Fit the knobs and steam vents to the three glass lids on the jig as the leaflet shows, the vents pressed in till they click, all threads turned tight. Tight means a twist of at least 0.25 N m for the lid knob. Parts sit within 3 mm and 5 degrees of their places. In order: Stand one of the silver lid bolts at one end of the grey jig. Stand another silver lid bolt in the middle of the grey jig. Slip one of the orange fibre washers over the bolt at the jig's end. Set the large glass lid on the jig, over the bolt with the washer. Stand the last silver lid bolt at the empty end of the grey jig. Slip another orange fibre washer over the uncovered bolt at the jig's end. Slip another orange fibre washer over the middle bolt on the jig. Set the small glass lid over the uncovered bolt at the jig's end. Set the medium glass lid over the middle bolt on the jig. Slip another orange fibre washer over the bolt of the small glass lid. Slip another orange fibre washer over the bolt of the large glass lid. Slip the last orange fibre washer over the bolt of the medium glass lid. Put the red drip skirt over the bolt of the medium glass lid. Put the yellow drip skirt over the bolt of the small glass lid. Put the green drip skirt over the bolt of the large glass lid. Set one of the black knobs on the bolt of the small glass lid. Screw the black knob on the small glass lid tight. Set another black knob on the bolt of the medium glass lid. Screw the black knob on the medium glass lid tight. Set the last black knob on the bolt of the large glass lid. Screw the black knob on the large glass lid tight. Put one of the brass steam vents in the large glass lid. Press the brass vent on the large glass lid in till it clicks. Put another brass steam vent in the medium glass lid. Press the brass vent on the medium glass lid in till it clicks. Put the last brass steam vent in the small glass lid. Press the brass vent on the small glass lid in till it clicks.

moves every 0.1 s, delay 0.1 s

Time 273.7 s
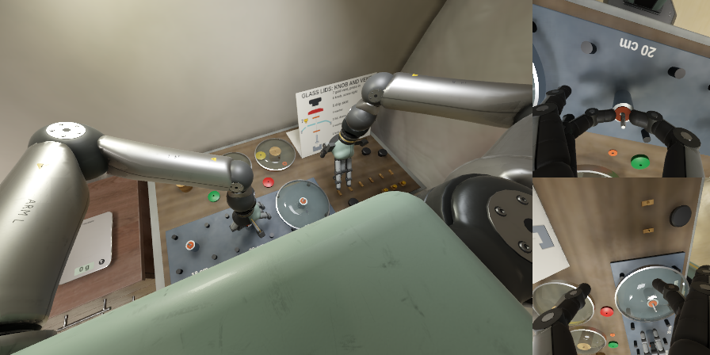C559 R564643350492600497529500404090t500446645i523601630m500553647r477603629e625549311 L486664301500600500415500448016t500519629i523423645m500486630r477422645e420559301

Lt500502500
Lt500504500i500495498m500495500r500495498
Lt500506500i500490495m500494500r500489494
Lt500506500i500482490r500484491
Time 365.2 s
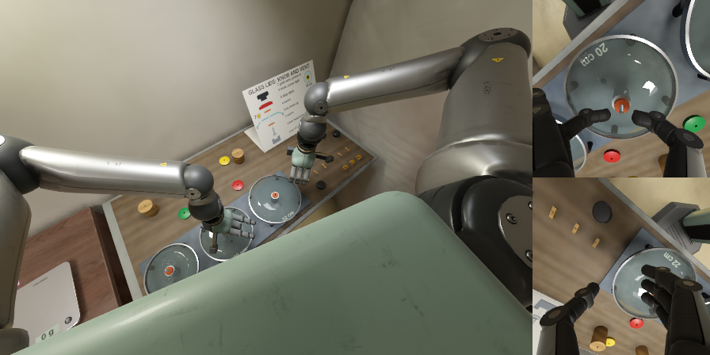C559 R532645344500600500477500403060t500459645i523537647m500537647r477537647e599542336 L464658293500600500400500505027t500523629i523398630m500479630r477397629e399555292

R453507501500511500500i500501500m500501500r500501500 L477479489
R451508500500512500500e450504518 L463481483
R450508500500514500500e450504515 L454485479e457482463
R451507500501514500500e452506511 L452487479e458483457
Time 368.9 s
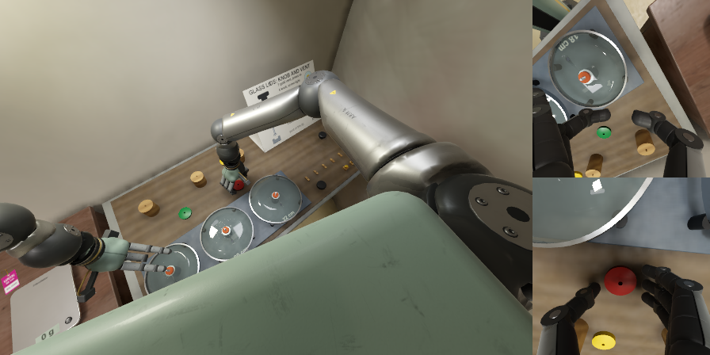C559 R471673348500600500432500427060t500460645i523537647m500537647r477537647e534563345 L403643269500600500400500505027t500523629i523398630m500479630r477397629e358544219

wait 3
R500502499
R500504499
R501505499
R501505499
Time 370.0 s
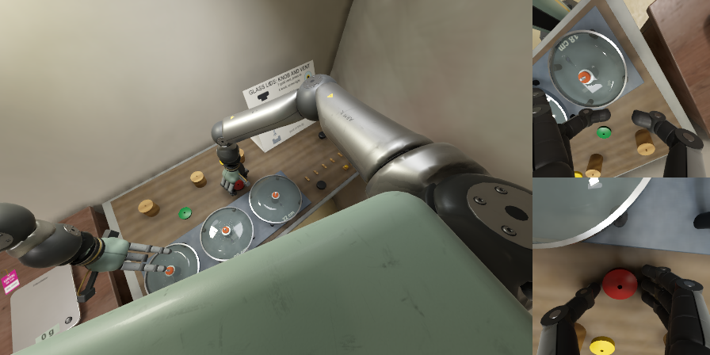C559 R470675348500600500432500427060t500460645i523537647m500537647r477537647e533565344 L403643269500600500400500505027t500523629i523398630m500479630r477397629e358544219

hold
R501502499500500500500
Rt500502500i500498500m500498500r500498500
R502502499500500501500t500505500i500495500m500495500r500495500
hold
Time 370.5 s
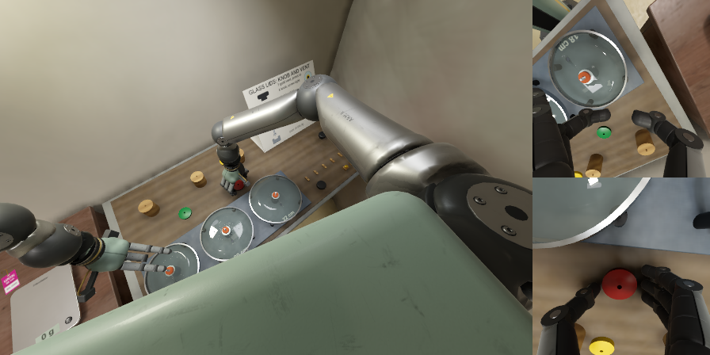C559 R470676348500600500432499427059t500461645i523537647m500537647r477537647e533565345 L403643269500600500400500505027t500523629i523398630m500479630r477397629e358544219

R501502500500500500500t500505500i500495500m500495500r500495500
R501502499t500505500i500495500m500495500r500495500
Rt500505500i500495500m500495500r500495500
R501502499t500505500i500495500m500495500r500495500
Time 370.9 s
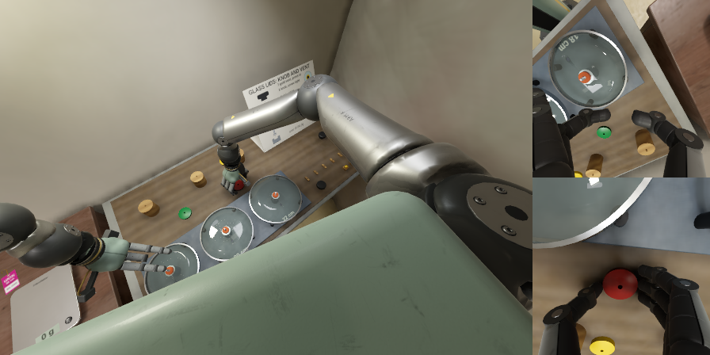C559 R470676349499600500432499427050t500464645i523532647m500531647r477531647e533565345 L403643269500600500400500505027t500523629i523398630m500479630r477397629e358544219

Rt500505500i500495500m500499500r500495500
Rt500501500i500495500r500495500
Ri500495500r500495500
Ri500495500r500495500
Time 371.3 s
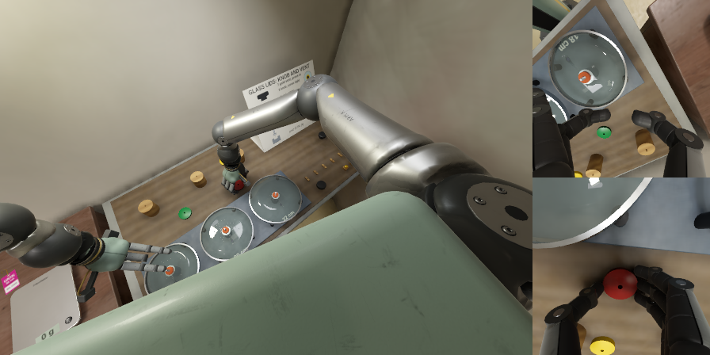C559 R470675349500600500432499427048t500465645i523526647m500531647r477525647e533565345 L403643269500600500400500505027t500523629i523398630m500479630r477397629e358544219

Ri500495500r500495500
Ri500495500r500495500
Ri500495500r500495500
Ri500499500r500499500
Rt500505499i500499499m500498499r500499499
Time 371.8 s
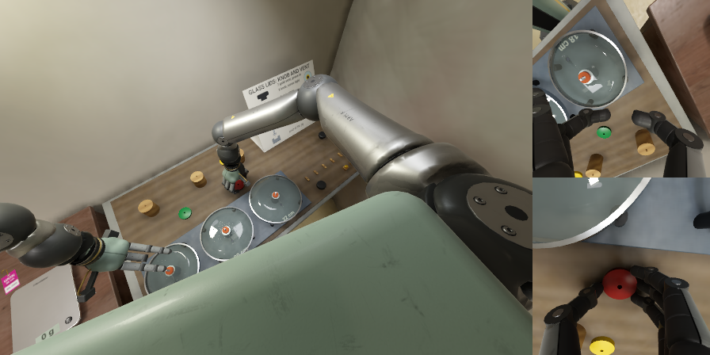C559 R470675348499600500432499427048t500465645i523522647m500530647r477520647e533565345 L403643269500600500400500505027t500523629i523398630m500479630r477397629e358544219

Rt500506499i500499499m500497499
hold
Ri500498500
Rr500498500
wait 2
R501500499
R501498499
R501495499
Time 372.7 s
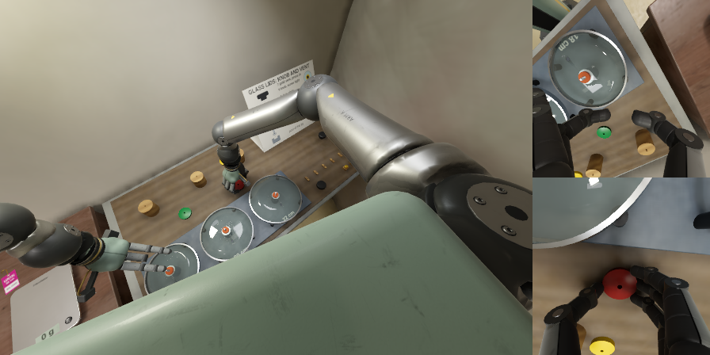C559 R470675348499600499432499427047t500466645i523522647m500530646r477520647e533565345 L403643269500600500400500505027t500523629i523398630m500479630r477397629e358544219

R501494500
R501495500
R501496499
hold
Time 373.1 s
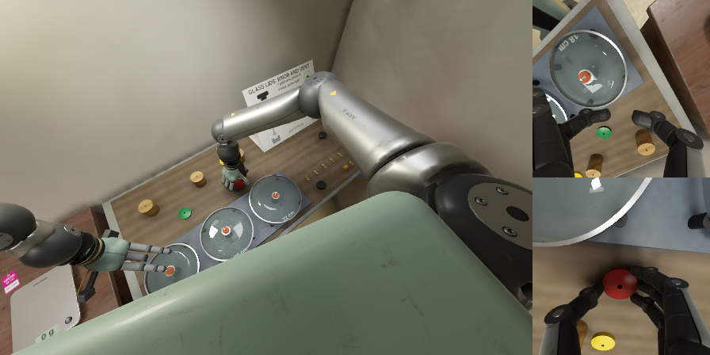C559 R470673348499600500432499427047t500466645i523522647m500530646r477520647e534564345 L403643269500600500400500505027t500523629i523398630m500479630r477397629e358544219

hold
hold
R501490500e500489502
R501478500
R501467500
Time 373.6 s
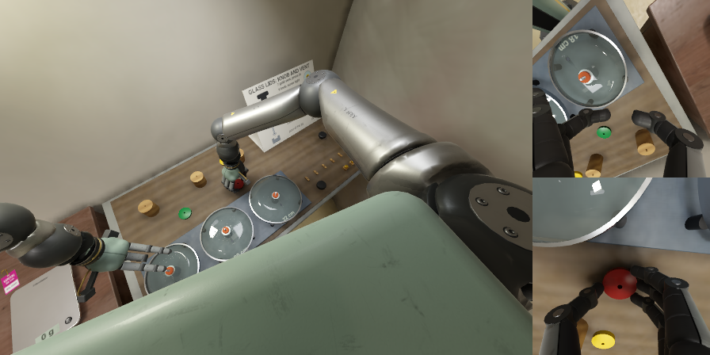C559 R470671348499600499432499427047t500466645i523522647m500530646r477520647e534561345 L403643269500600500400500505027t500523629i523398630m500479630r477397629e358544219

R501461499
R501458499
R501459499
R501465499e503473501
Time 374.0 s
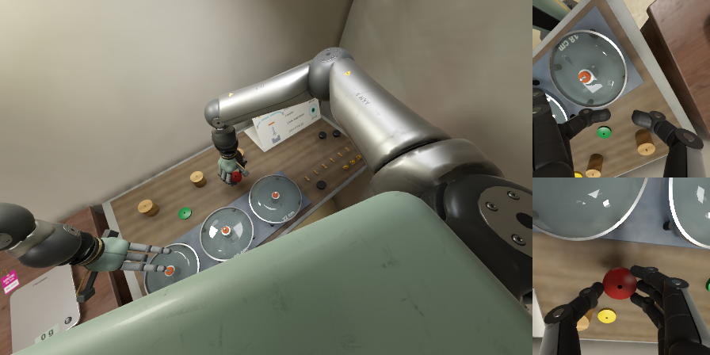C559 R470654348499600500432499427047t500466645i523522647m500530646r477520647e538552347 L403643269500600500400500505027t500523629i523398630m500479630r477397629e358544219

R501474499e499471499
R501487499e498482499
R501496499
hold
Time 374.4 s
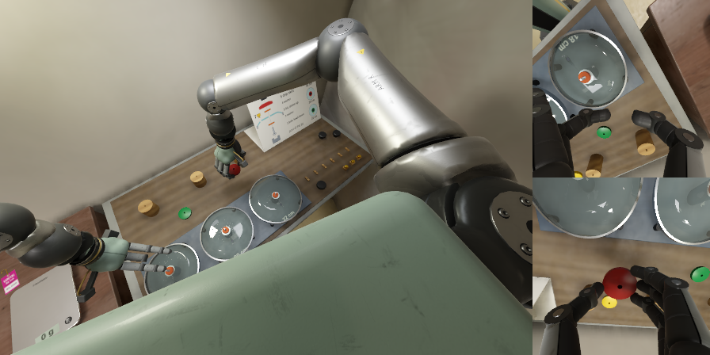C559 R470643348499600500432499427047t500466645i523522647m500530646r477520647e538542347 L403643269500600500400500505027t500523629i523398630m500479630r477397629e358544219

hold
B500500501
B498499508
B495497520
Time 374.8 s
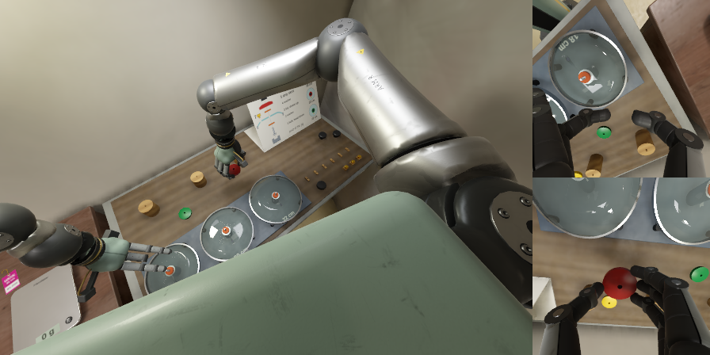C559 R470643348499600500432499427047t500466645i523522647m500530646r477520647e538542347 L403643269500600500400500505027t500523629i523398630m500479630r477397629e358544219

B492494535
R501500498 L502500498 B489491548
B486489558
B485488566
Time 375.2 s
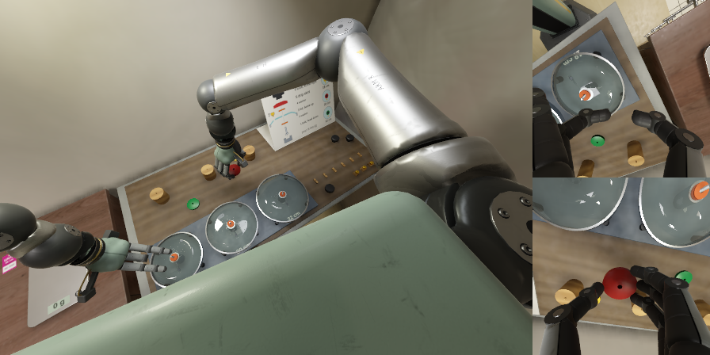C559 R470643348499600499432499427047t500466645i523522647m500530646r477520647e539542347 L403643268500600500400500505027t500523629i523398630m500479630r477397629e358544219

B484487571
B484487573
Ri500497499m500498500 B484487570
B485488566
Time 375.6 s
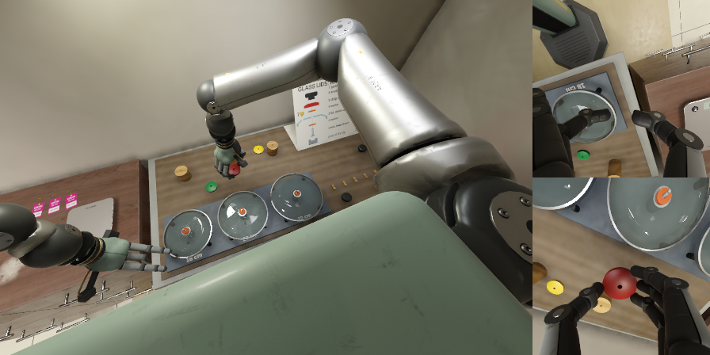C559 R470643348499600500432499427047t500466645i523522647m500530646r477520647e541542347 L403643269500600500400500505027t500523629i523398630m500479630r477397629e357544224

B487490558
B489492548
B492494535
B495496522
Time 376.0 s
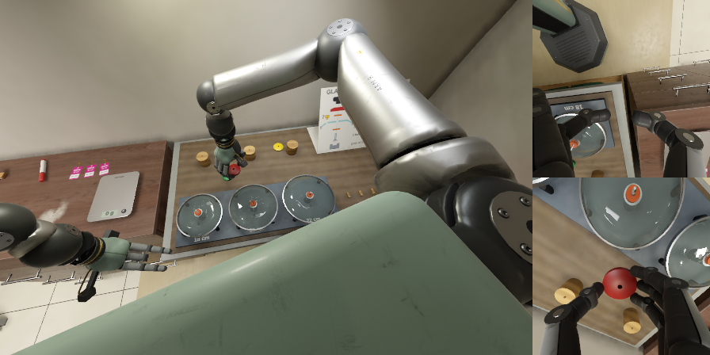C558 R470643349500600500432499427047t500466645i523522647m500530647r477520647e539542347 L403643269500600500400500505027t500523629i523398630m500479630r477397629e357544222

hold
hold
R509500489 B500500500
R518501476
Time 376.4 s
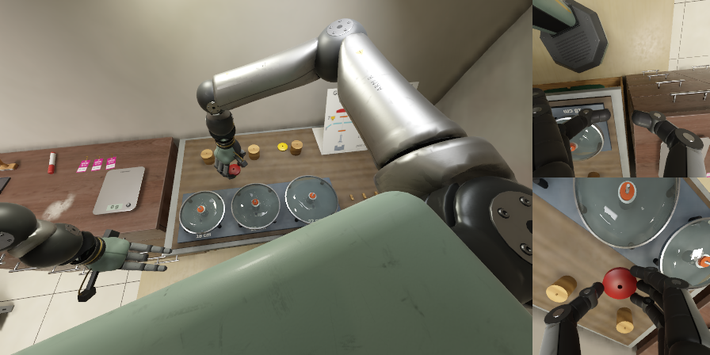C559 R471643348500600500432499427047t500466645i523522647m500530647r477520647e538542347 L403643269500600500400500505027t500523629i523398630m500479630r477397629e358544219

R526503465
R530507460
R529512462e516506502
R525515468
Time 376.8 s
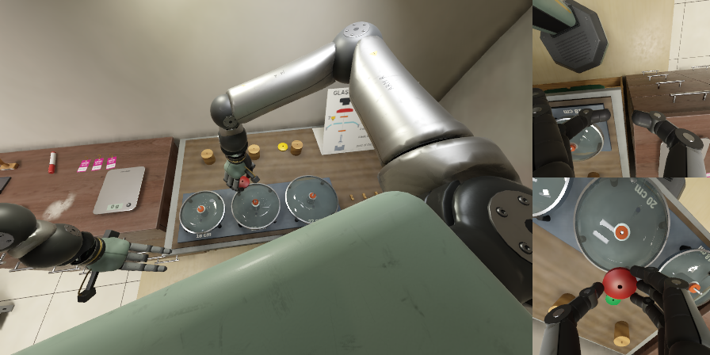C559 R481645333499600500432499427047t500466645i523522647m500530647r477520647e546544349 L403643269500600500400500505027t500523629i523398630m500479630r477397629e358544219

R514515481499501500500
R506513492
R502507499
R501503499
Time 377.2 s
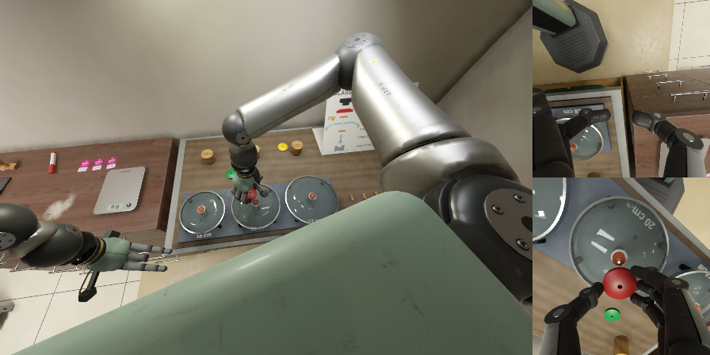C559 R486651326499600499431499428047t500466645i523522647m500530647r477520647e549548349 L403644269500600500400500505027t500523629i523398630m500479630r477397629e358544219

hold
hold
hold
R502501498
R504502496
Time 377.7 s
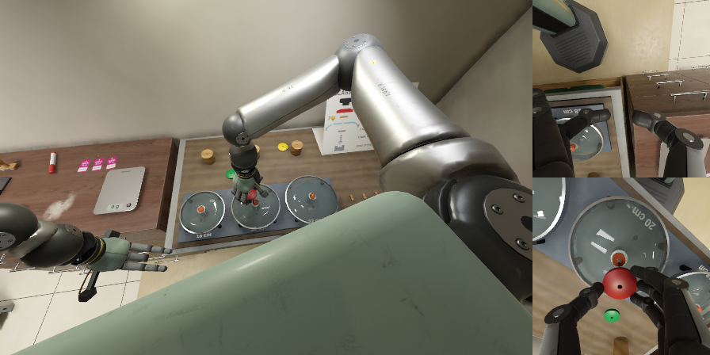C559 R486651326499600499431499427047t500466645i523522647m500530647r477520647e549548349 L403644269500600500400500505027t500523629i523398630m500479630r477397629e358544219

R507503494
R508503493501500501500
R508503493
R508503493500500501500
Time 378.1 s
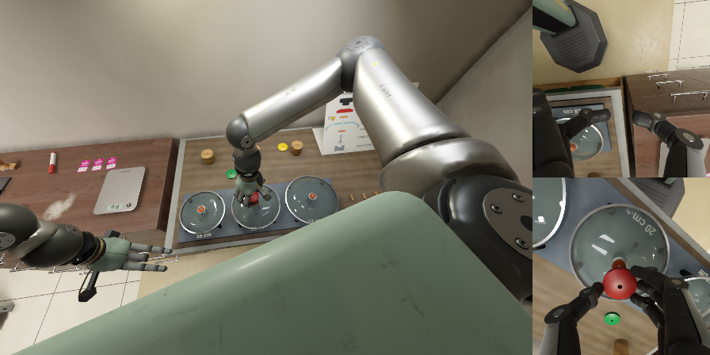C559 R489652323499600500431499427047t500466645i523522647m500530647r477520647e551549349 L403643269500600500400500505027t500523629i523398630m500479630r477397629e358544219

R507503493
R507503493
R505504495
R502504498
